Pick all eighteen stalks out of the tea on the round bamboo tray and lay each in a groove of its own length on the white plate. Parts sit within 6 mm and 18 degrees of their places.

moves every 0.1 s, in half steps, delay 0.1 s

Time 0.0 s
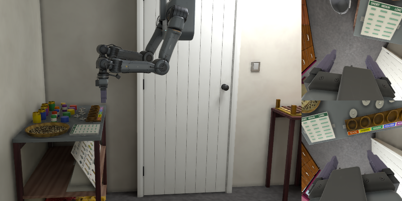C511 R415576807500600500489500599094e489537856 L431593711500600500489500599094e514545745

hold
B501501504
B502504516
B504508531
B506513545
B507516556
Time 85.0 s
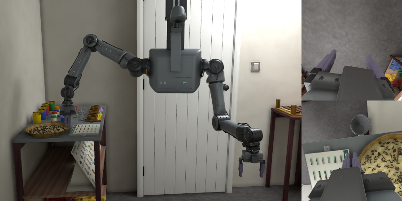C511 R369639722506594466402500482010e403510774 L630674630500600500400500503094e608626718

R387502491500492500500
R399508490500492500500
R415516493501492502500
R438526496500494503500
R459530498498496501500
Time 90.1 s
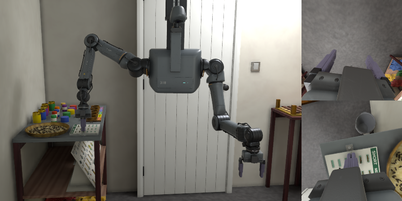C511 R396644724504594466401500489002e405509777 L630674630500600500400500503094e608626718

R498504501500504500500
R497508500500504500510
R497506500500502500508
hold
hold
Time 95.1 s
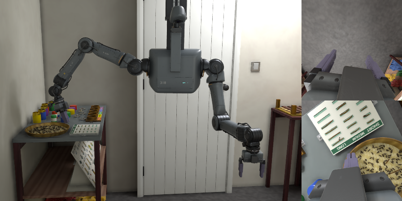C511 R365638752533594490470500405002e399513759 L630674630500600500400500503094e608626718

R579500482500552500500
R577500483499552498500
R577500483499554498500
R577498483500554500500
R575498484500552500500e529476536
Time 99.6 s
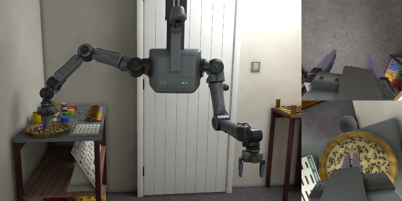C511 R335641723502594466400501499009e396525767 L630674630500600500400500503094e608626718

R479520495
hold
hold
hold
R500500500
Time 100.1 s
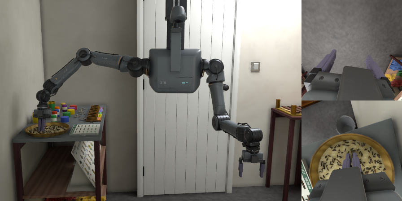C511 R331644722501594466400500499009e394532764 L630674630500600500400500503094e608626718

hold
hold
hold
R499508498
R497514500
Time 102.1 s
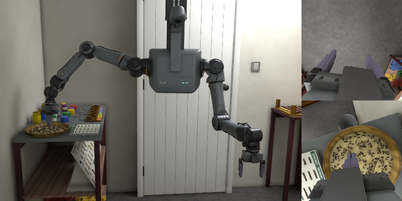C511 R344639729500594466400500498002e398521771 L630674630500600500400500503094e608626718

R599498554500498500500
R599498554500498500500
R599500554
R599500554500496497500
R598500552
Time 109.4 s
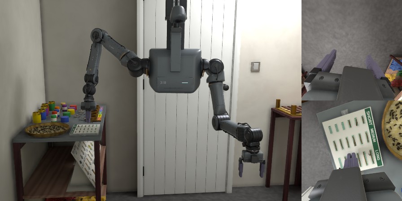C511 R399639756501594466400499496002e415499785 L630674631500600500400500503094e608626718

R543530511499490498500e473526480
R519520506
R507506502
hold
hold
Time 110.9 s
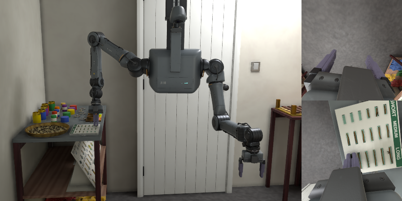C511 R409645758504594466400500490006e410504782 L630674630500600500400500503094e608626718

R457472475500486500500
R438476463500484500500
R420482455500482500500
R409488447500480500500
R405496445500482500500
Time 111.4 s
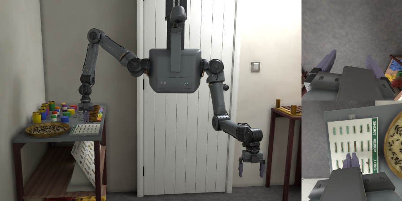C511 R393638749509594467403500475006e411499777 L630674630500600500400500503094e608626718

R404500444500482500500
R404500444500480500500
R404500444501480502500
R403502445501482502500
R407504447500482500500
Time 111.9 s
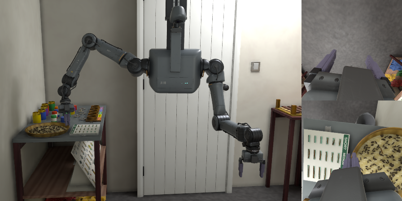C511 R366638733515594469409501458006e403508769 L630674630500600500400500503094e608626718

R417508451498482501500
R430514459498482501500
R450526472501484502500
R467532482501490502500
R484520492
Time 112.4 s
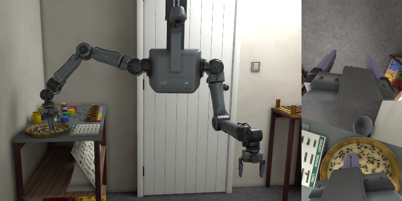C511 R347643722520594472417501444006e395523759 L630674630500600500400500503094e608626718

R494506499498498501500
hold
hold
R500508500
R500514500
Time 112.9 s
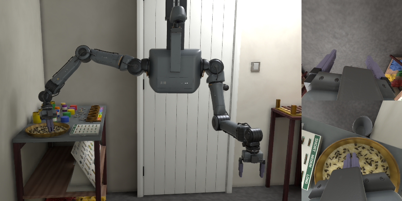C511 R346644721520594472418500442006e394527758 L630674630500600500400500503094e608626718

R500514500
R500508500
hold
hold
R500502500500500500494
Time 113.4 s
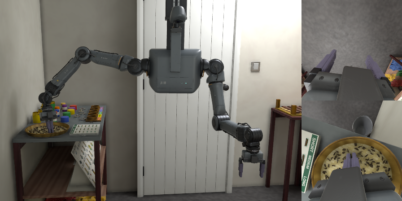C511 R346647721520594472418500442006e393529757 L630674630500600500400500503094e608626718

hold
hold
hold
hold
hold
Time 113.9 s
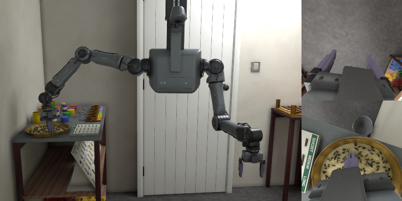C511 R346647722520594472418500442002e393529757 L630674630500600500400500503094e608626718

R502494499
R507478500500502500500
R520468500500508500500
R540466500500516500500
R567472503502520499500
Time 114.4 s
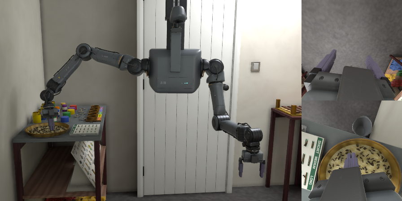C511 R348643721519594471417500445002e395524759 L630674630500600500400500503094e608626718

R592480504502522499500
R605490505500522500500
R610496504499522498500
R611500506499522498500e525460521
R611502506500524500500
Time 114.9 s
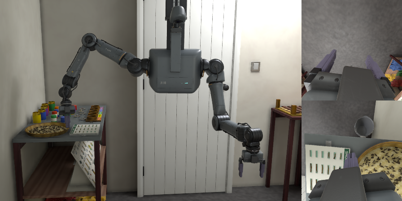C511 R376638723512594468406500465002e402508768 L630674630500600500400500503094e608626718

R602506504502524499500
R587510503500522497500
R567518503499520498500
R547528503500516500500
R528526502500510500500
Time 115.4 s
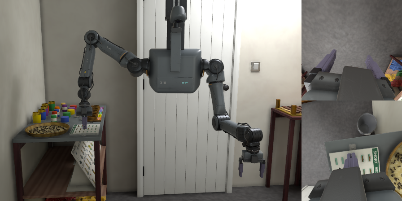C511 R399641724505594466401500486002e406504772 L630674631500600500400500503094e608626718

R512512499
hold
hold
hold
R500504500
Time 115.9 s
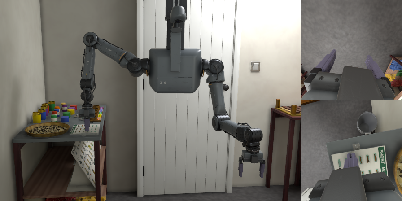C511 R402644724504594466401500489002e404506771 L630674630500600500400500503094e608626718

R497508500500500500510
R497506500500500500507
hold
hold
R500498500
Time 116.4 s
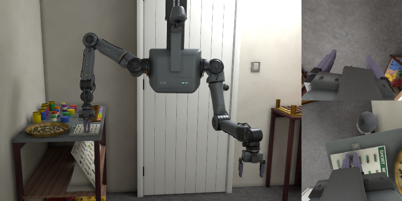C511 R401645724504594466401500489011e404507771 L630674630500600500400500503094e608626718

R490488500
R473478500500498500500
R450474499
R428474500500496500500
R410480502
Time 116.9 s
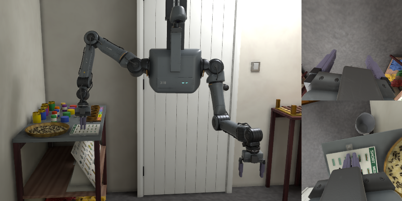C511 R393640724504594466401500488007e406504772 L630674630500600500400500503094e608626718

R397488501500496500500
R391496500500496500500
R391500500500496500500
R391500500500496500500
R390500502
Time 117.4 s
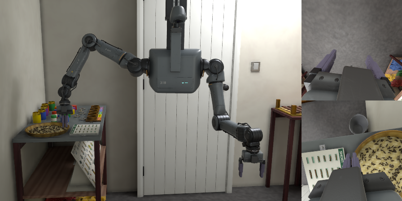C511 R364638724506594466401501484007e402509769 L630674630500600500400500503094e608626718

R391500503501496502500
R391500500
R391502500498496501500
R391504500498496501500
R402510502501496502500
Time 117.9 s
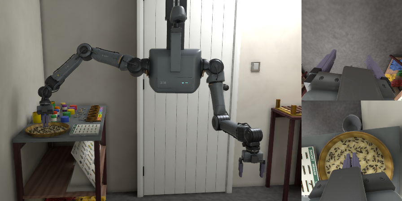C511 R334638724508594466402501480007e395524763 L630674630500600500400500503094e608626718

R420516502
R441526501500498503500
R461530501
R480520500
hold
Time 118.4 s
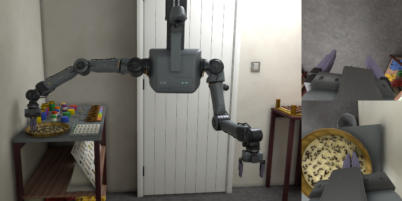C511 R317644724508594467403501477007e391547755 L630674630500600500400500503094e608626718

hold
hold
hold
hold
R498508501500498500500
R498514501
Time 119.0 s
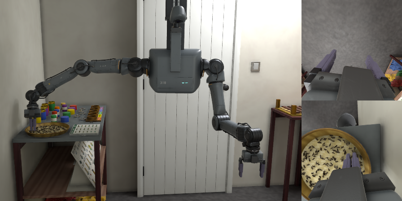C511 R317644724508594467403500478007e391549754 L630674630500600500400500503094e608626718

R500514497
R500508500500500500493
R502508499
hold
hold
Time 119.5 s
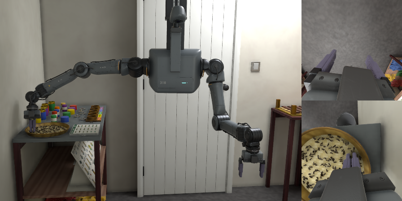C511 R316646724508594467403500477007e391552753 L630674630500600500400500503094e608626718

hold
hold
R501502502
R504500505
R505494504
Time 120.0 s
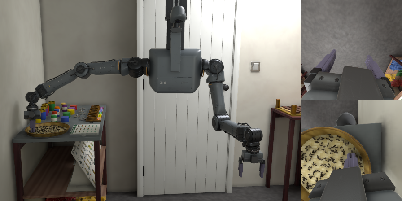C511 R317647724508594467403500477002e391553753 L630674630500600500400500503094e608626718

R504488499
R503486498
R502484499
R509484498
R533478501500502500500
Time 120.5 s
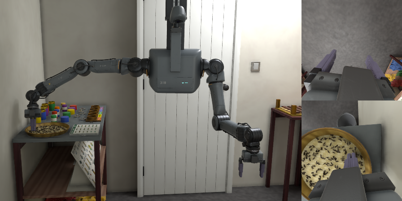C511 R318644724508594467403500477002e391548754 L630674630500600500400500503094e608626718

R562474499500504500500
R587476501
R607486501500502497500
R620494501500504497500
R626498499499504498500
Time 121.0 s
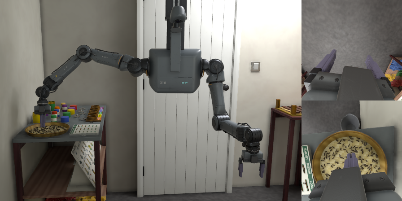C511 R336638725507594467402500479002e395524762 L630674630500600500400500503094e608626718

R627500501499504498500
R627502501500504497500
R627502501500504497500
R624502501499504498500
R624502501499504498500
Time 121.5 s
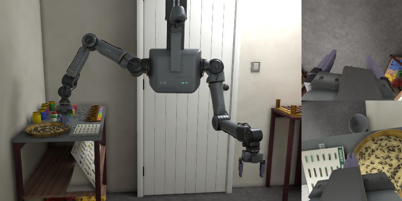C511 R370638725505594466401500484002e403507770 L630674630500600500400500503094e608626718

R624502501
R610506501502504499500
R592514500
R569524499499502498500
R546530499499502498500
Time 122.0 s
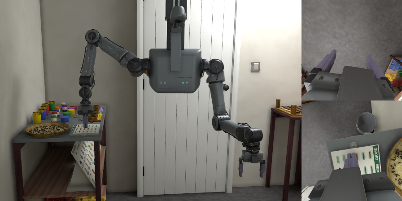C511 R401640726504594467401500487002e407502773 L630674630500600500400500503094e608626718

R523520501
R506506501
hold
hold
hold
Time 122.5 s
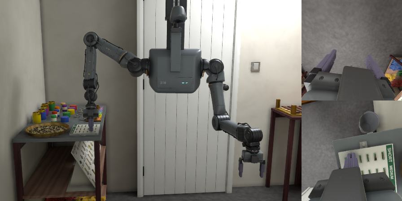C511 R408644726505594466401501488002e405506772 L630674630500600500400500503094e608626718

R500500500
hold
hold
hold
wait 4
R500502497500494500500
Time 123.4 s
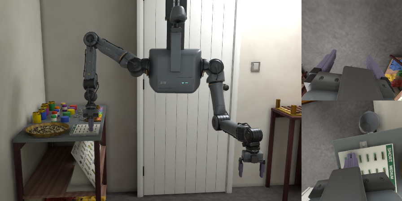C511 R408644726505594466401501488002e405506772 L630674630500600500400500503094e608626718

R501504494500488500500
R501506494500488500500
R500506497500492500510
R500504500500496500507
hold
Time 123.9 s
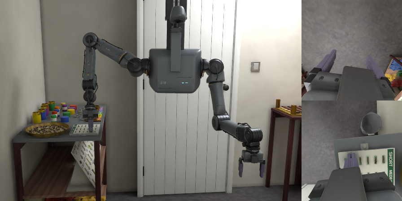C511 R408645725507594467402501480002e404507771 L630674630500600500400500503094e608626718

R500500500
hold
hold
R497498500
R488488501500502500500
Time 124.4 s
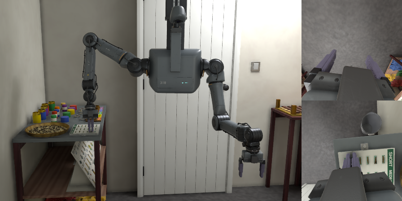C511 R408645725507594467402501480007e404507771 L630674630500600500400500503094e608626718

R472476503
R446472507500502500500
R421476511500504500500
R399482514
R386488514500504500500
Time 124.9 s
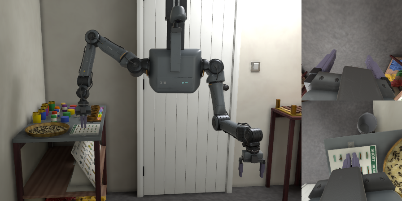C511 R393639727507594467402501483007e407503772 L630674630500600500400500503094e608626718

R379496514500504500500
R377500515500504500500
R380500516500504500500
R380500516500504503500
R379502517500504503500
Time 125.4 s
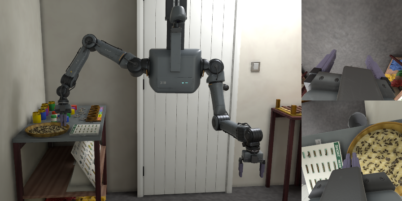C511 R360638731506594466401501486007e403509771 L630674630500600500400500503094e608626718

R377502515500504500500
R377502515501504502500
R380502516500506503500
R393508514
R412516512501504502500
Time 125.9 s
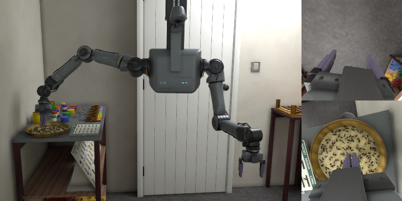C511 R327639735504594466401501490007e395528766 L630674630500600500400500503094e608626718

R443518507501504502500
R470518502
R482520506
R482518503
R486510498
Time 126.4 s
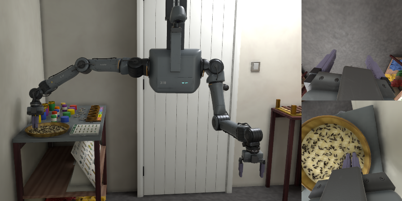C511 R315644737504594466400501491007e392546761 L630674630500600500400500503094e608626718

hold
hold
hold
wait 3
R500500503
hold
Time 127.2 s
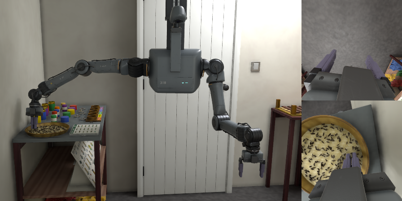C511 R314644736503594466400500491007e392549760 L630674630500600500400500503094e608626718

hold
hold
R502508499500496500500
R503512498500490500500
R502508496
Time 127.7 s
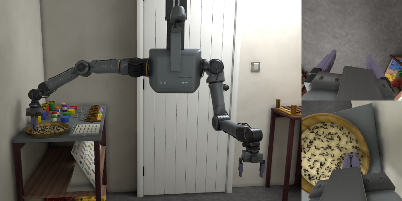C511 R314645736504594466401500489007e392550760 L630674630500600500400500503094e608626718

R500502500500498500500
hold
hold
hold
hold
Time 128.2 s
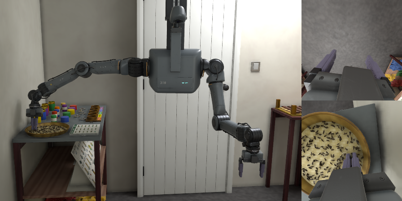C511 R315646736505594466401500487007e392552760 L630674630500600500400500503094e608626718

hold
hold
hold
hold
R498502501502498503500
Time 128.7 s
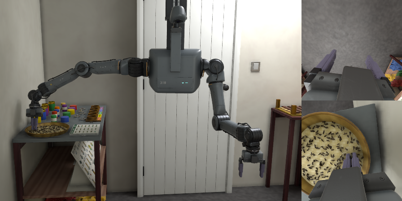C511 R315646736505594466401500487007e392552760 L630674630500600500400500503094e608626718

R498504501506498505500
R500504500506500505500
R502504499505500504493
R500502500504500502500
R500502500
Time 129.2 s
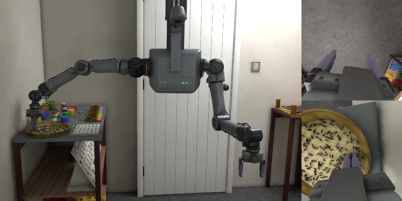C511 R314647736502596471401497486007e392549758 L630674630500600500400500503094e608626718

hold
hold
hold
R501498502
R506486501e500480510
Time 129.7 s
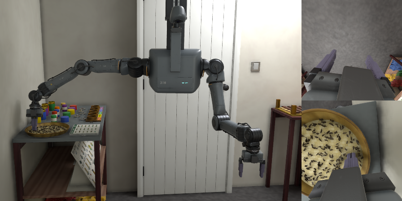C511 R314647736501596471401497486002e392549758 L630674630500600500400500503094e608626718

R510472500e503468520
R530464498500500497500e505446534
R558466495e512424541
R587476493
R609484490500502497500
